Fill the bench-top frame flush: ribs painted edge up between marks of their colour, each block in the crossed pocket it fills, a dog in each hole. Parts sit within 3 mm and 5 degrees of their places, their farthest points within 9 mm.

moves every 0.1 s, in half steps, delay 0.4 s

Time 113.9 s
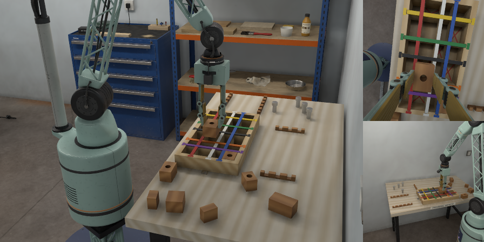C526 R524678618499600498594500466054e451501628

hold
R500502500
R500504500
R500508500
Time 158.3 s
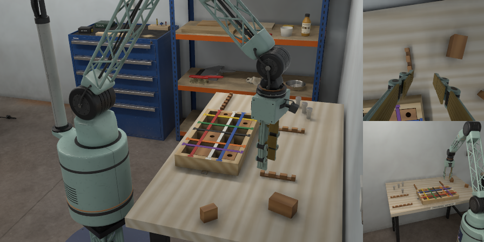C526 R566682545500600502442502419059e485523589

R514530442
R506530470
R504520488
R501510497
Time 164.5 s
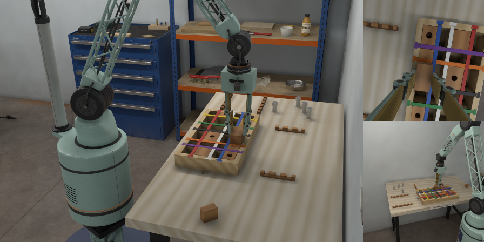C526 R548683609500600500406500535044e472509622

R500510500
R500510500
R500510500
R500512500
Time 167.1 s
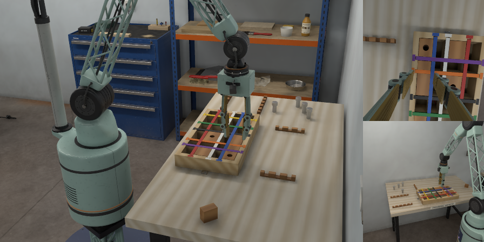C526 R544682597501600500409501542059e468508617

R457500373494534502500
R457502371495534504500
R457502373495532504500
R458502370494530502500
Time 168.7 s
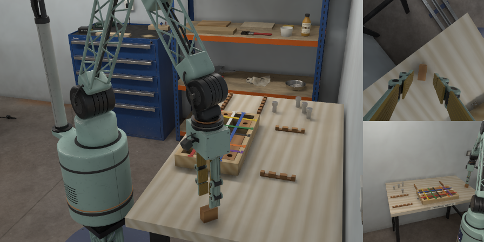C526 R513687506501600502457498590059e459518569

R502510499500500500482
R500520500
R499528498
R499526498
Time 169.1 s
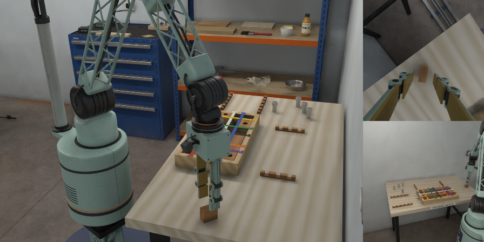C526 R513688506500600500457500590059e459518569

R500520500
R500514500
hold
hold
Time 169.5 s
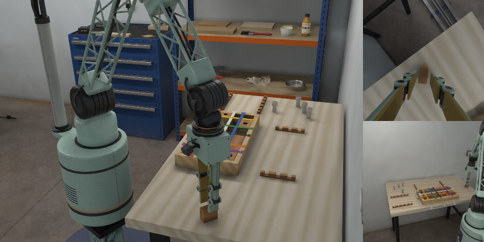C526 R513691506500600500457500590041e461520567

hold
R500502500500500500460
hold
hold
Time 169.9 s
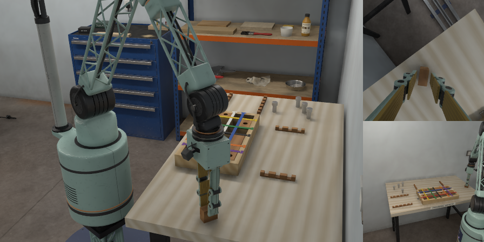C526 R513694506500600500457500590041e462521565

hold
hold
R500498500
R500482500
R501462502
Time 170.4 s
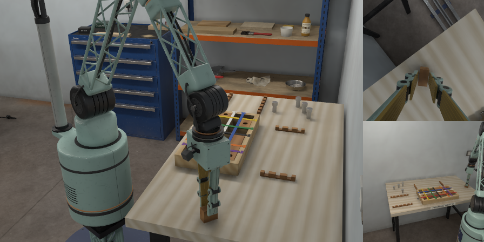C526 R513695506500600500457500590026e462521565

R501434508
R505420520500498500500
R512422551500494500500
R521440584500488500500
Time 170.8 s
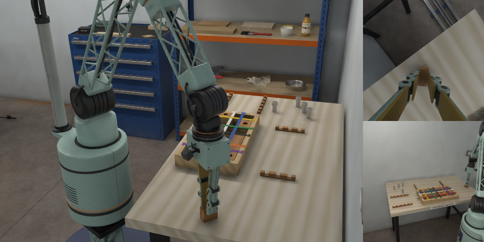C526 R513694506500600500457500590025e462521566

R527466611501482502500
R529484625503478501500
R531498631504476501500
R531500631504474501500
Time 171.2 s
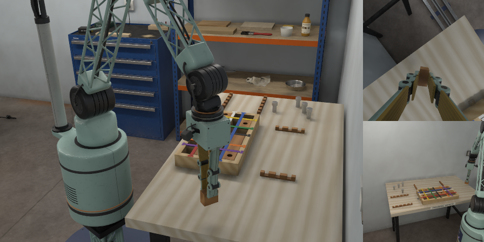C526 R514679510501600500455501589025e456514576

R531502631506472500500
R531502631506472500500
R529502630506470498500
R531502631506470498500
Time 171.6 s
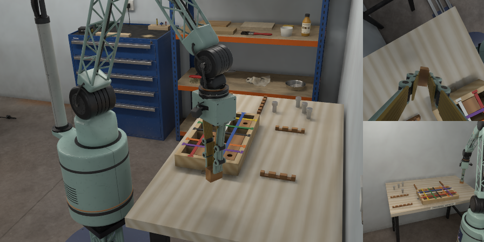C526 R520674534500600498443502582025e455508592

R531500631506470500500
R531502631506470500500
R531500629506472500500
R529500630506474500500
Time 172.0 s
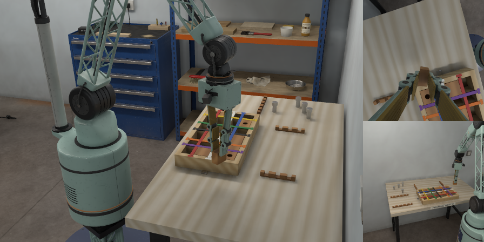C526 R526674561499600497428501569025e455505605

R530502632506476500500
R531502631508476499500
R530502627508480499500
R527506620508484499500
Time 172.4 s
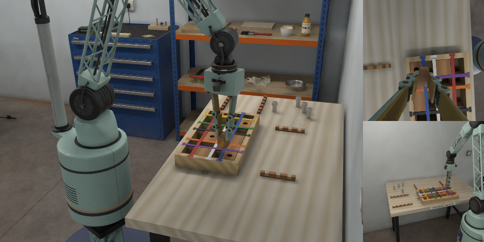C526 R533674587500600497415501553025e457504616

R523514602506490498500
R520520580
R514522550
R507522525
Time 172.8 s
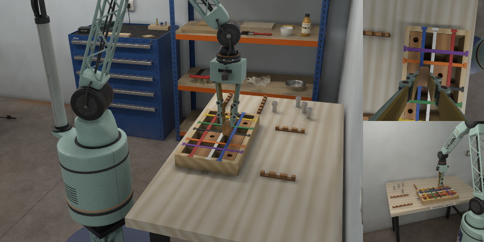C526 R539674614499600497408500538025e459504627

R503514508
R501506502
hold
hold
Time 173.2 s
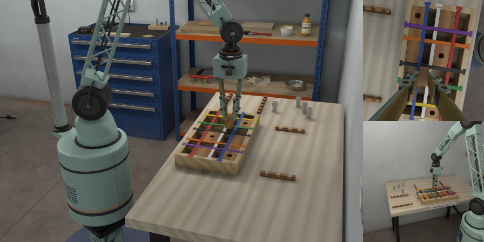C526 R543677631500600498406501534025e464505634

hold
R500504500
R500506500
R500510500
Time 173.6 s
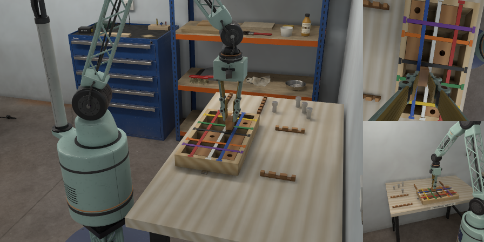C526 R543679632500600500406500534025e465506633

R500510500
R502512499
R500512500
R500512500
R500512500
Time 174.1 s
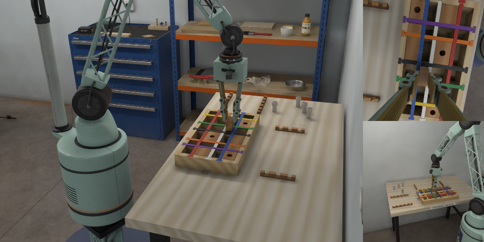C526 R543680632500600500406500534025e466506633

R500510500
R500512500
R500510500
R502512499
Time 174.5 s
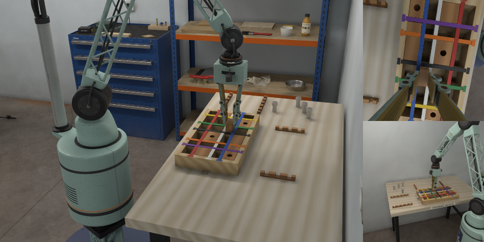C526 R543683632500600500406500534025e468507633

R500510500
R500512500
R498512501
R500512500
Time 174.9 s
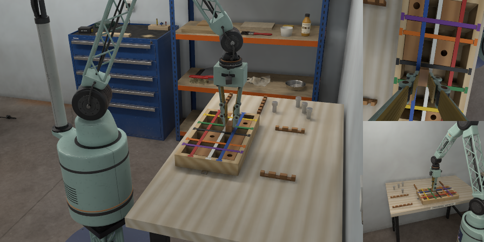C526 R543685632500600500406500534025e470508633

R500512500
R500510500
R500506500
hold
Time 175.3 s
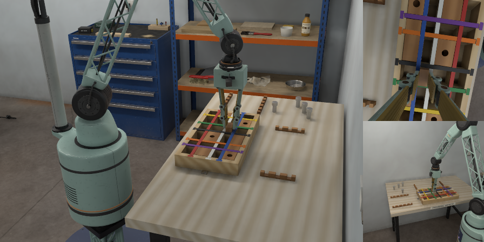C526 R543688632500600500406500534025e472509633

hold
R500500500500500500515
hold
hold
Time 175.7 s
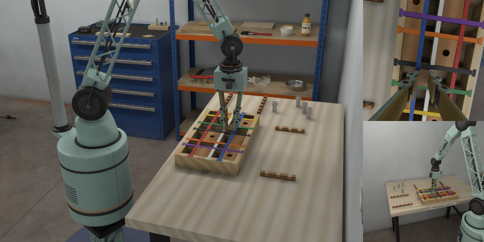C526 R543690632500600500406500534025e474510633

hold
R500492500
R500476500
R507458508
R521452524
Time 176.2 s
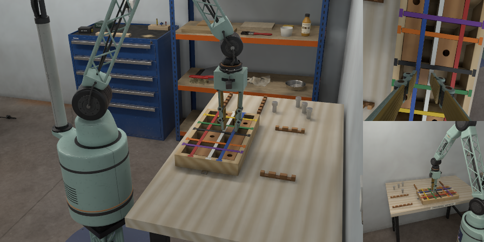C526 R543690632500600500406500534041e474510633

R542460547
R563478571
R580494588
R589502596
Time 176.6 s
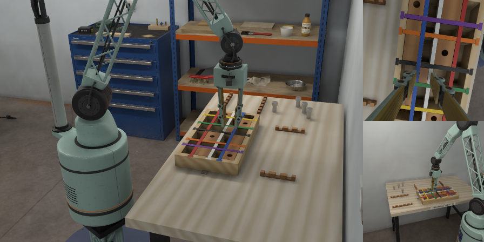C526 R544685632501600500406501534041e470508633

R589502596
R589502596
R587502597
R588502598
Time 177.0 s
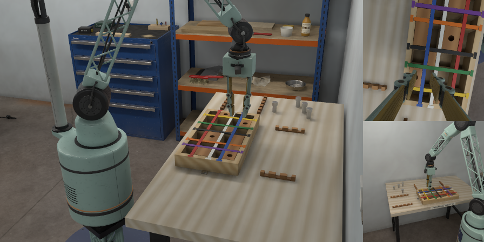C526 R555680645500600499406500534041e474510640

R588504598
R587504597
R586504595
R583506592
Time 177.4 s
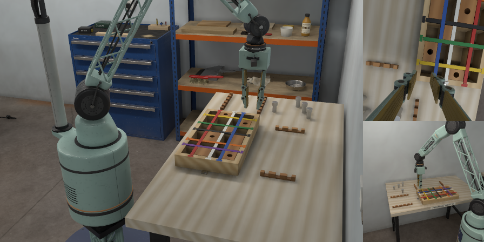C526 R573679664499600498406499535041e487517650

R575514580
R559524566
R541530543
R521530522
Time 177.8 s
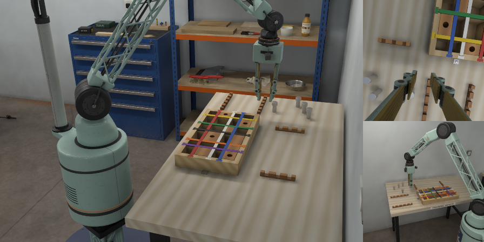C526 R591680684499600498406499534041e499527660

R509522507
hold
hold
hold
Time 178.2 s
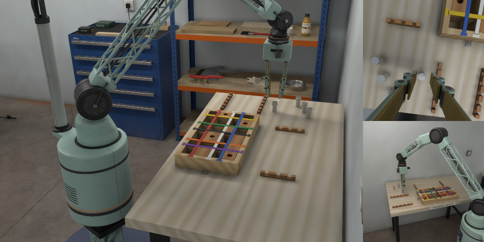C526 R603683697499600498406499534041e509537668

hold
R501510502
R499520503
R500530500
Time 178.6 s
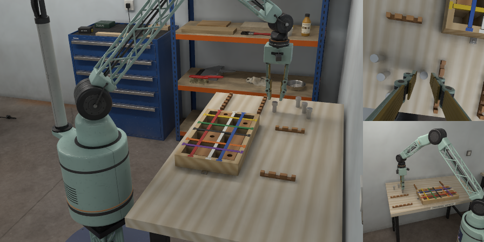C526 R604686698500600499406500534041e510538668

R500528500
R500522500
R498514501
R500508500
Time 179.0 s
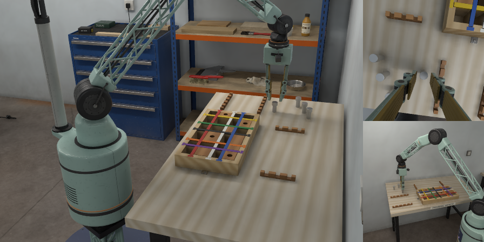C526 R604688698500600500406500534041e510538668

hold
hold
hold
R500500500500500500460
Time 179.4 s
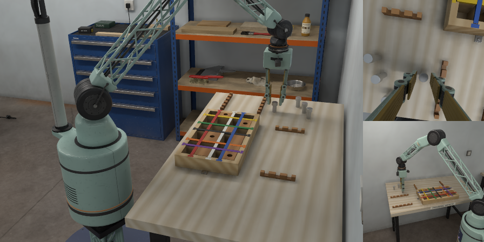C526 R604693698500600500406500534041e512540669

R500502500
hold
hold
hold
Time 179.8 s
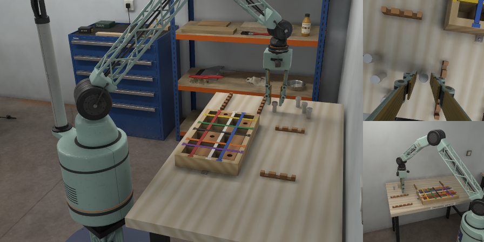C526 R604693698500600500406500534041e512540669

R500498500
R500484500
R499466498
R496440495
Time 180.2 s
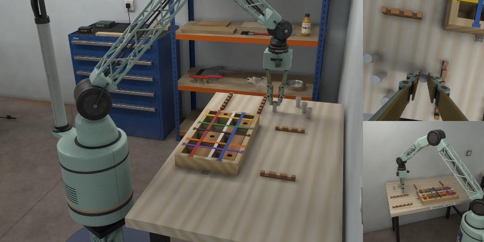C526 R604693698500600500406500534025e512540669

R490424489
R473422467
R455436444
R438460420
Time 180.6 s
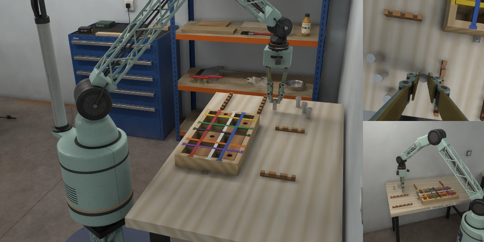C526 R604689698500600500406501534025e511539669

R427480407
R422496400
R420498399
R422498400
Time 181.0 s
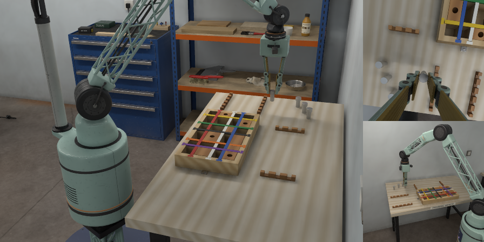C526 R598674690502600500406501534025e501529663

R423500402
R426502405
R428506411
R442512425
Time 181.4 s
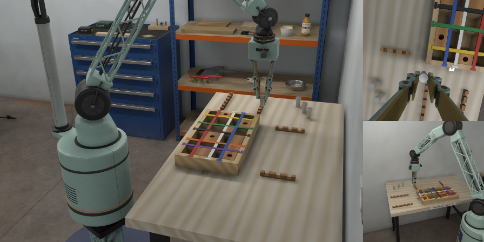C526 R582673670502600501406501534025e489519652

R456520441
R475522464
R487522481
R496512495
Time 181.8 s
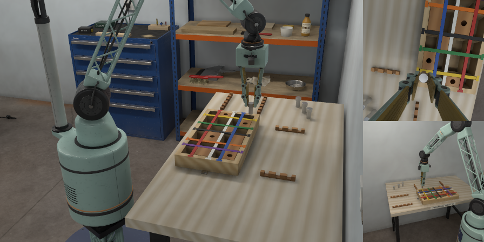C526 R566674651502600501406501534025e478512642

hold
hold
hold
R500502500
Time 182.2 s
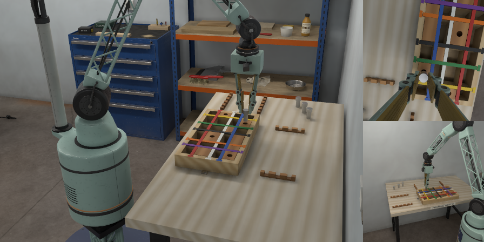C526 R561678644500600500406500534025e476511639

R501504497
R501506497502500499500
R499508498
R500510500
R500512500
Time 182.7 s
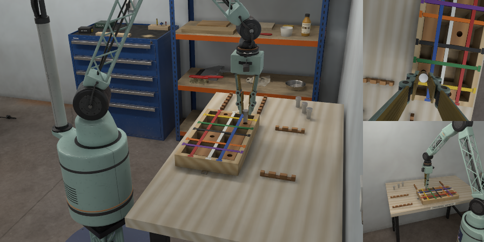C526 R561678645500600500406500534025e477511639

R500512500
R500510500
R500510500
R500510500
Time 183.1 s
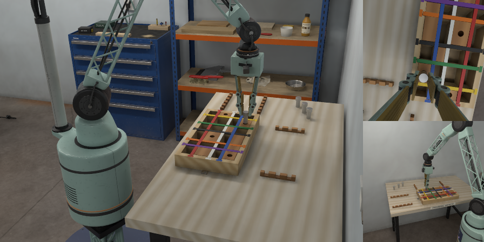C526 R561680644501600501406500534025e478512639

R500510500
R500510500
R500512500
R500512500
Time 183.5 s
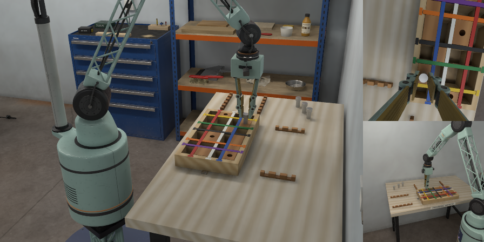C526 R561682644500600500406500534025e479512639

R500512500
R500510500
R500512500
R500510500
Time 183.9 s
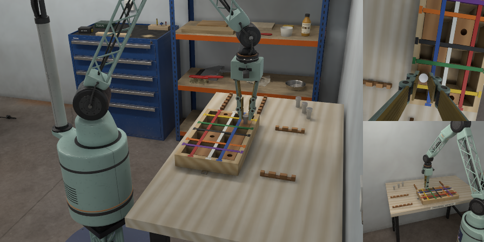C526 R561684644500600500406500534025e481513639

R500512500
R498510501
R500510500
R500506500
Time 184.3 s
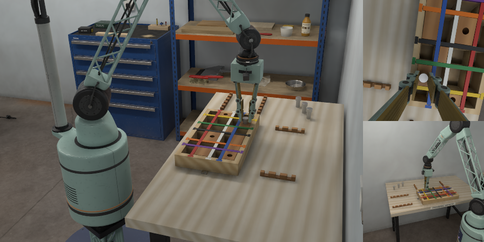C526 R561687644500600500406500534025e483514639

R500500500
hold
hold
hold
